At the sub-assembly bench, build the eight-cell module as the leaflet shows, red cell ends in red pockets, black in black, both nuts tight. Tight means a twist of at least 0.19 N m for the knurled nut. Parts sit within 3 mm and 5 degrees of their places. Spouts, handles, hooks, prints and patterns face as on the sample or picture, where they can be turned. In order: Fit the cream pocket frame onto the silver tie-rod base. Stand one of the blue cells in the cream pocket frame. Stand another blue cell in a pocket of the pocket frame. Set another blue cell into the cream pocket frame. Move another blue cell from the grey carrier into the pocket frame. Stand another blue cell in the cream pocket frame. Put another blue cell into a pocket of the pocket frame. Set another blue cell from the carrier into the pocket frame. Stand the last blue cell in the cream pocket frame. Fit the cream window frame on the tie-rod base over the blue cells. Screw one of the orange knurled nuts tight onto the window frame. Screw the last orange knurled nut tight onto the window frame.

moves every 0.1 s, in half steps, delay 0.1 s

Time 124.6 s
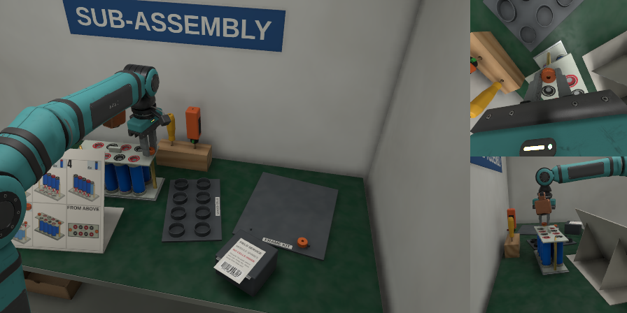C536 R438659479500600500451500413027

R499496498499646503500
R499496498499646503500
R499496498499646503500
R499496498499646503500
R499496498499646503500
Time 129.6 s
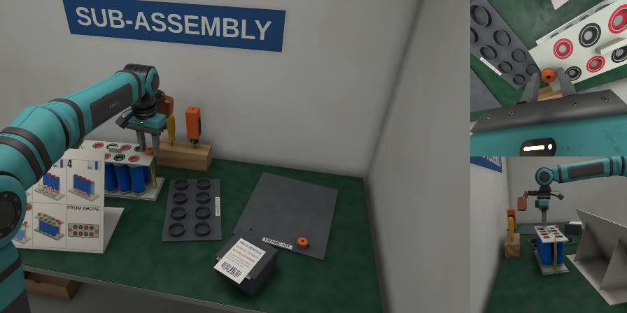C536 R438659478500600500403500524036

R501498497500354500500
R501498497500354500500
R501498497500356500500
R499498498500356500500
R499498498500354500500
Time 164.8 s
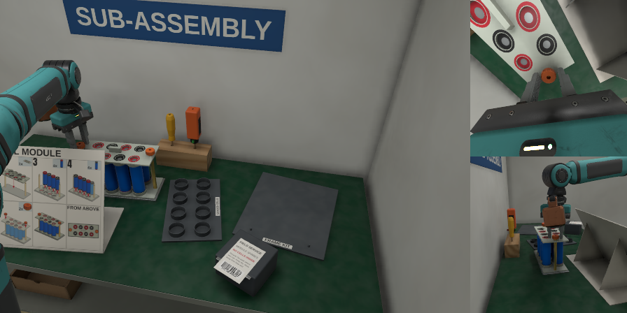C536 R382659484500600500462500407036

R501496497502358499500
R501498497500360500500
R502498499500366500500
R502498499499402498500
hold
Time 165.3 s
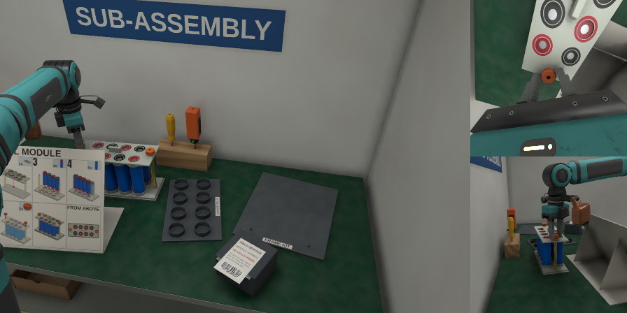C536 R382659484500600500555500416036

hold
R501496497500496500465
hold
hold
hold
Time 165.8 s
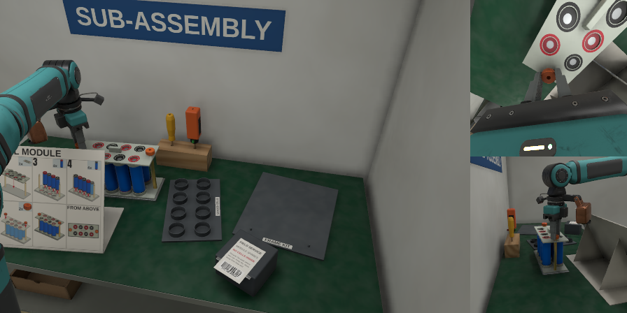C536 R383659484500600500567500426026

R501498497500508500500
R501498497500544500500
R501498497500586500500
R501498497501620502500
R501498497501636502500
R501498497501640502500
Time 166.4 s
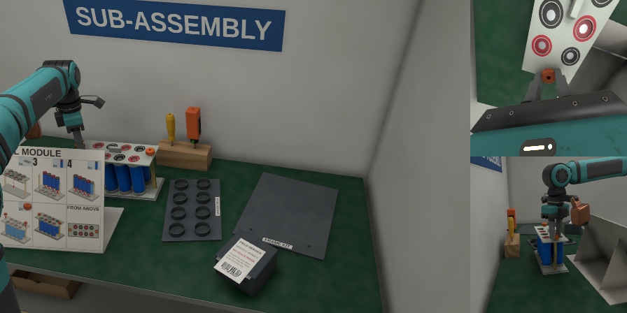C536 R383659484501600500537500407026

R501498497501642502500
R501498497501642502500
R501498497501642502500
R501498497501640502500
R501498497501640502500
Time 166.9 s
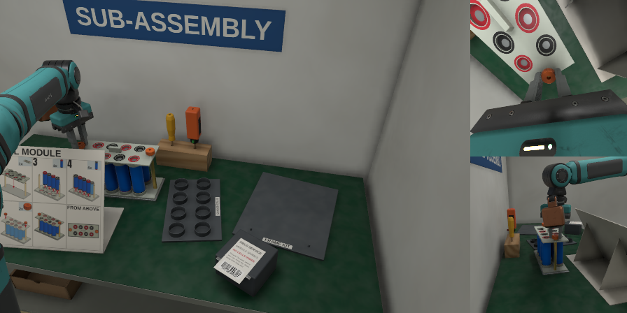C536 R383659484501600500443500418026

R501498497501640502500
R501498497501642502500
R502498499501642502500
R502498499501642502500
R502498499501642502500
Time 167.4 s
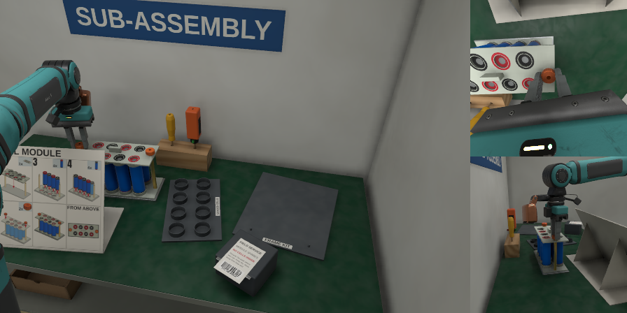C536 R382659484501600500400501502026

R502498499501642502500
R502498499501642502500
R502498499501640502500
R502498499501640502500
R502498499501640502500
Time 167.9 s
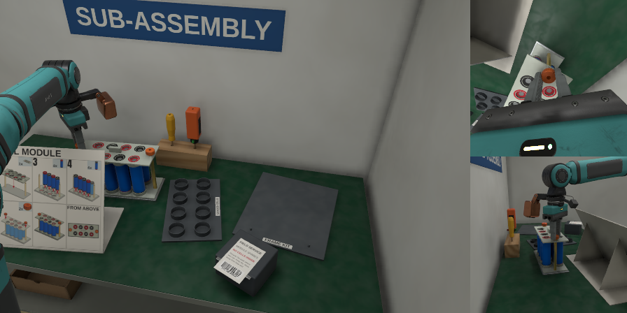C536 R382659484501600499446501584026

R504498499501642502500
R503498497501642502500
R503498497500642500500
R503498497500634500500
R503498497500598500500
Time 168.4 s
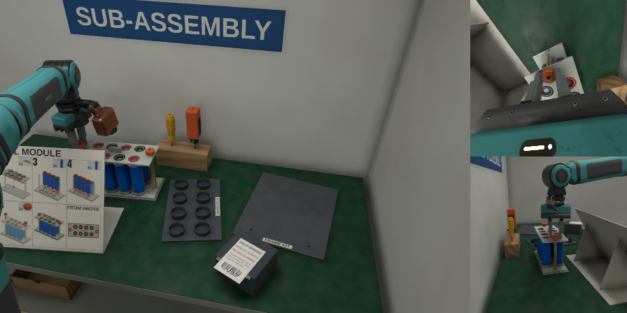C536 R382659484500600500540500592026

hold
hold
hold
hold
hold
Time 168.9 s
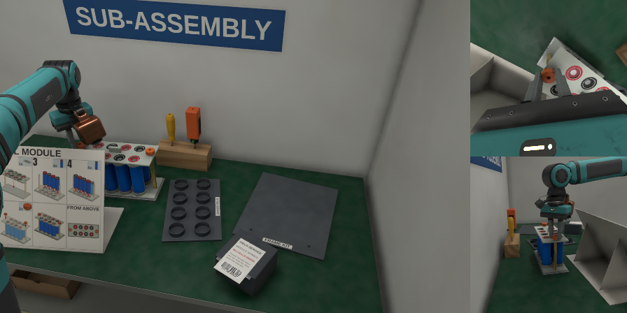C536 R382659484500600500575500566026

R503498497500500500510
hold
R501496497
hold
R499496498502476499500
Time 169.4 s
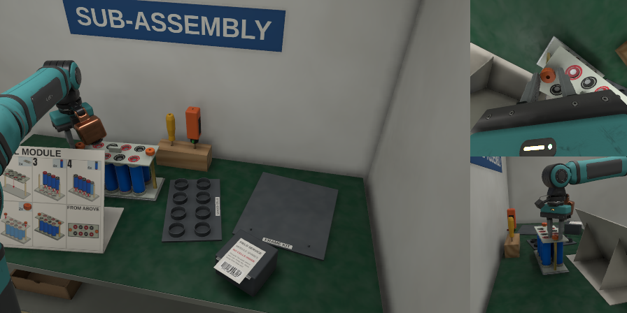C536 R383659484500600500575500566036

R501498497502434499500
R501498497502394499500
R501498497500370500500
R501496497500362500500
R501496497500358500500
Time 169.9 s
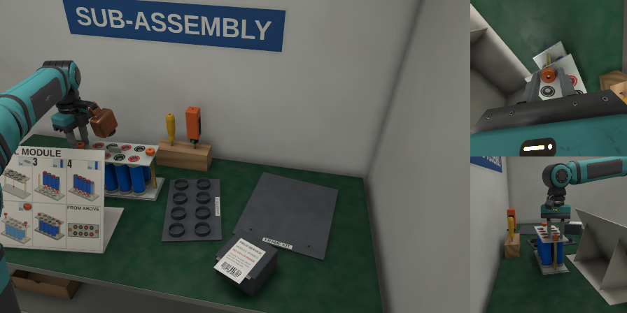C536 R383659484500600500529500596036

R501496497502358499500
R501496497502358499500
R501498497502358499500
R501498497500358500500
R501498497500358500500
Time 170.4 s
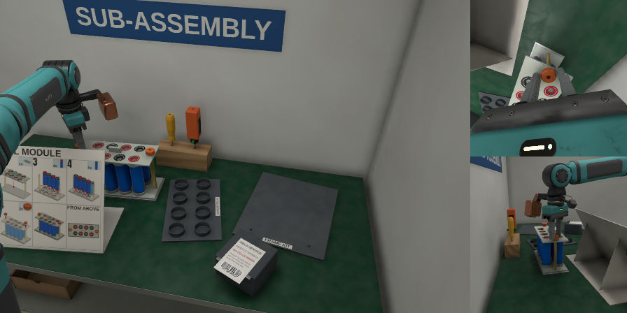C536 R383659484501600500436500577036

R501496497501360502500
R501496497501360502500
R501496497503360501500
R501498497502358499500
R501498497502358499500
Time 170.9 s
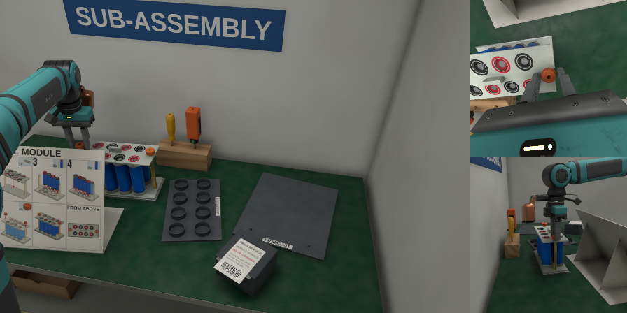C536 R382659484500600500400500490036

R501498497500358500500
R501496497500360500500
R501496497500360500500
R501496497500360500500
R501498497500358500500
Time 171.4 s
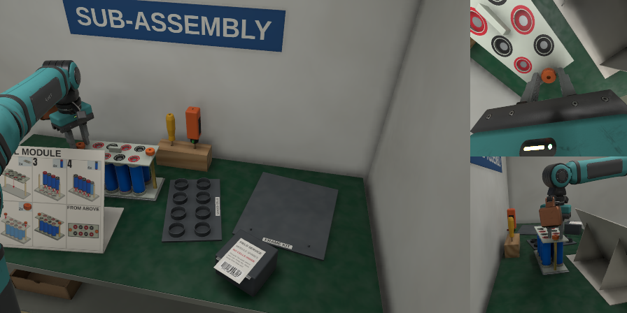C536 R382659484501600500453500412036

R501498497500358500500
R501498497500358500500
R501496497500358500500
R501496497500382500500
R501498497500424500500
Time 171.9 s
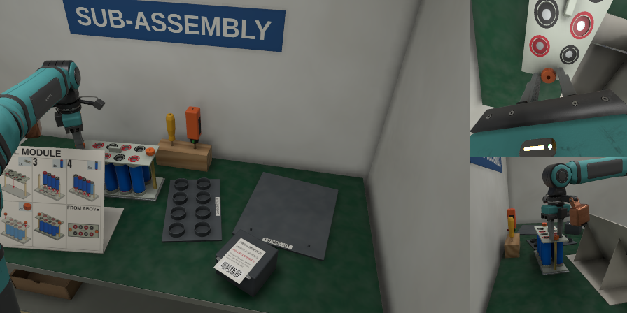C536 R382659484500600500548500412036

hold
R501498497
R501496497500498500465
hold
hold
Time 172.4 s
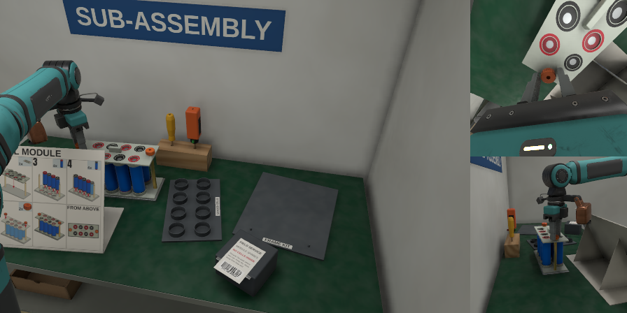C536 R382659484500600500567500426026

hold
R501496497500524500500
R501498497500566500500
R501498497500606500500
R501498497500630500500
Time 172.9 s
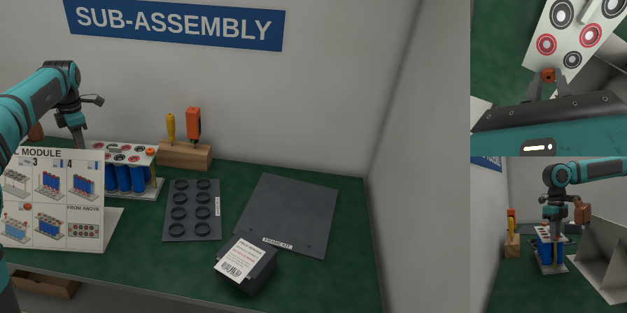C536 R382659484500600500552500415026

R501498497500638500500
R501498497500640500500
R501498497501642502500
R501498497501642502500
R501498497501642502500
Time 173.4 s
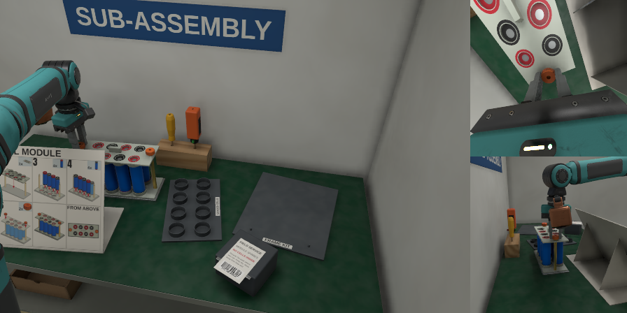C536 R382659484501600500461500408026

R501498497501642502500
R501498497501642502500
R501498497501642502500
R501498497501640502500
R501498497501640502500
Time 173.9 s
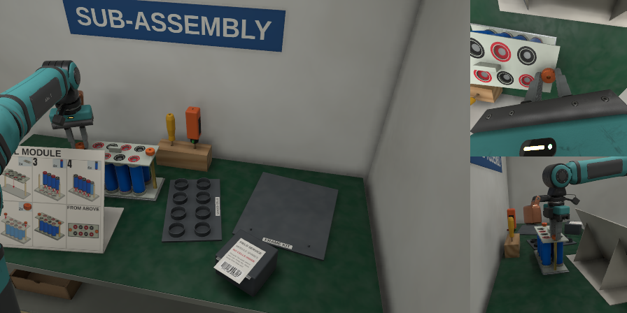C536 R382659484501600500402501482026

R501498497501640502500
R501498497501642502500
R501498497501642502500
R501498497501642502500
R501498497501642502500
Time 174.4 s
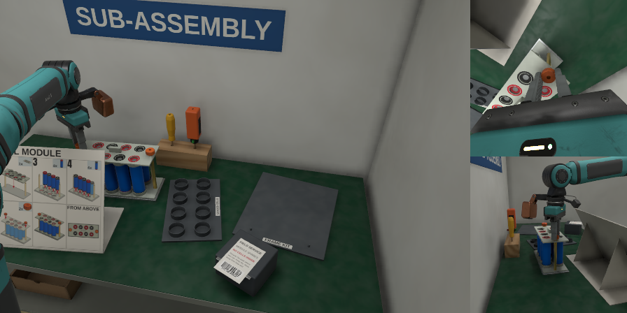C536 R382659484501600500431501572026

R501498497501642502500
R501498497501640502500
R501498497501640502500
R501498497501640502500
R501498497501642502500
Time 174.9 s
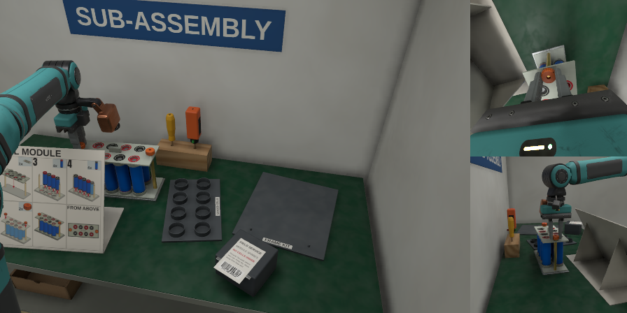C536 R382659484501600499521500598026

R501498497501618502500
R501498497503576501500
hold
hold
hold
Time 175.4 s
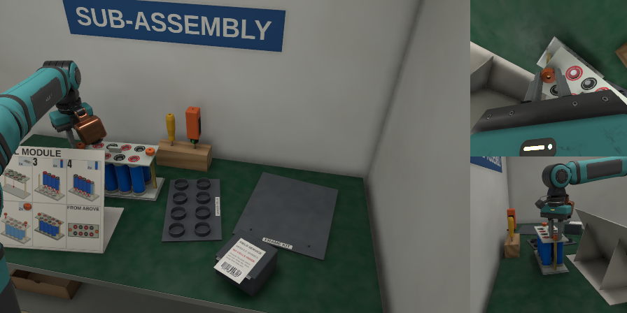C536 R382660484500600500575500567026

hold
R501496497503500501510
hold
hold
R501498497500500500500
R502498499500492500500
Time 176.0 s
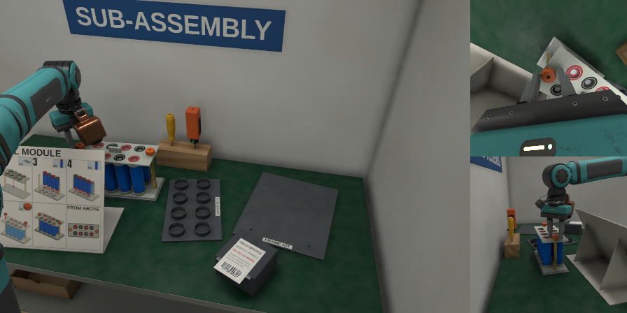C536 R383659484500600500575500566036

R502498499500456500500
R502496499502414499500
R501496497502380499500
R501498497502364499500
R501498497500360500500
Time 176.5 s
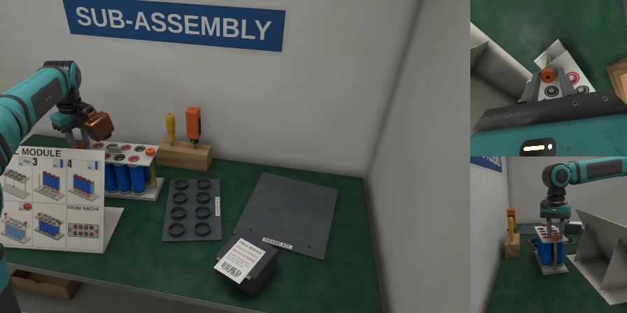C536 R383659484500600500547500588036

R501498497500358500500
R501496497502358499500
R501496497502358499500
R501496496502358499500
R501498497502360499500
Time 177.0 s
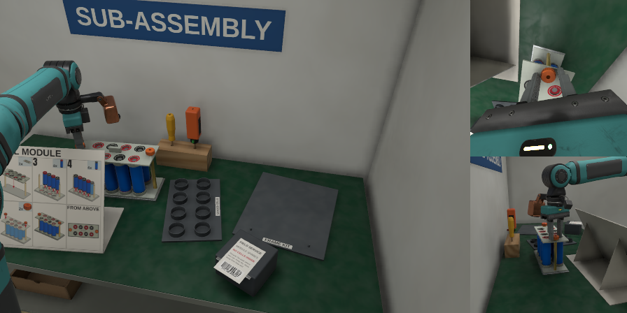C536 R383659484500600500453500588036

R501498497502360499500
R501498497500360500500
R501496497500358500500
R501496497500358500500
R501496497501358502500
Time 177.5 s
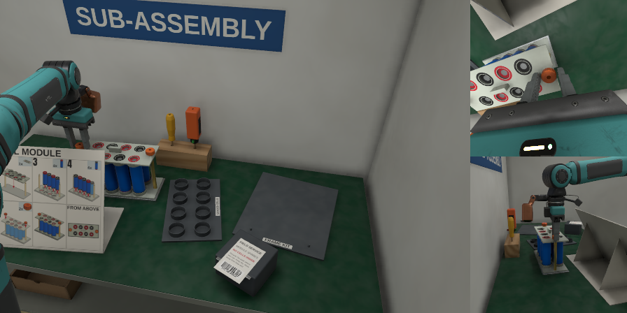C536 R383660484501600500400501510036

R501496497501358502500
R501498497501360502500
R501498497502360499500
R501498497502360499500
R501496497502358499500
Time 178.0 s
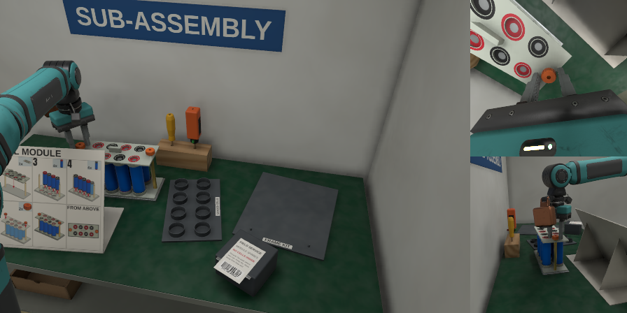C536 R383660484500600500437500423036

R501498497500358500500
R501498497500358500500
R501498497500358500500
R501496497500366500500
R501496497500402500500
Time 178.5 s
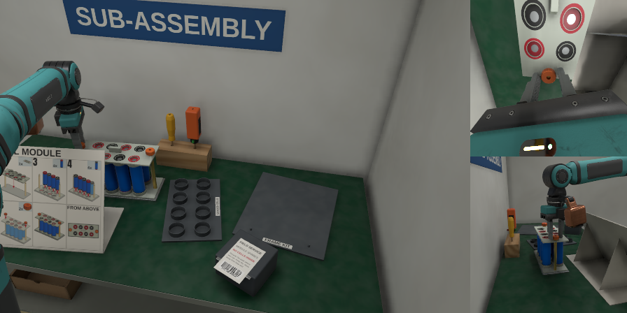C536 R383660484500600501530500405036

hold
hold
R501498497500496500465
hold
hold
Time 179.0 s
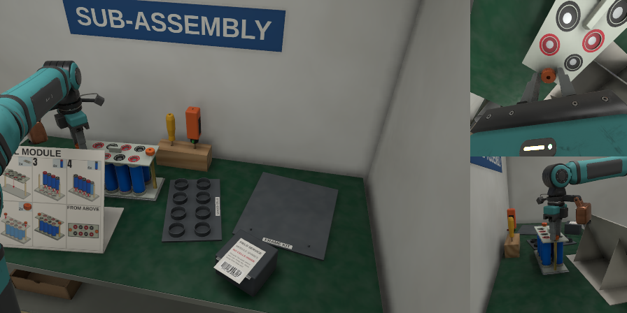C536 R383659484500600500567500426026

hold
R501498497500508500500
R501498497500546500500
R501498497500590500500
R501498497500624500500
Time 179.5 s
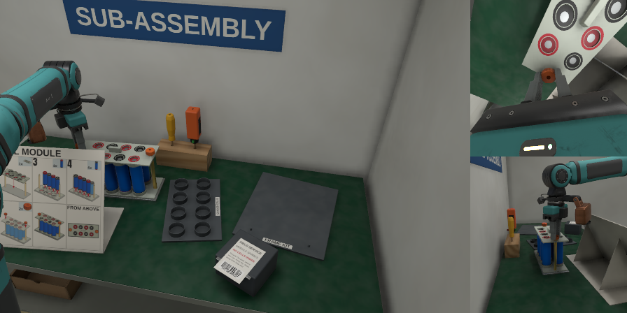C536 R383659484500600500558500419026

R501498497500640500500
R501498497498644501500
R501498497498646501500
R501498497498646501500
R501498497498646501500
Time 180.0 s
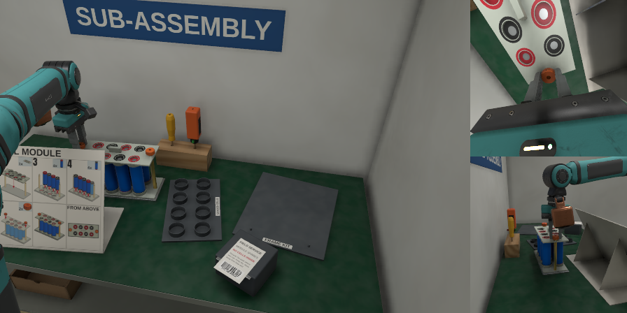C536 R383660484500600501466501406026

R501498497499646503500
R501498497499646503500
R501498497499646503500
R501498497499646503500
R502498499499646503500
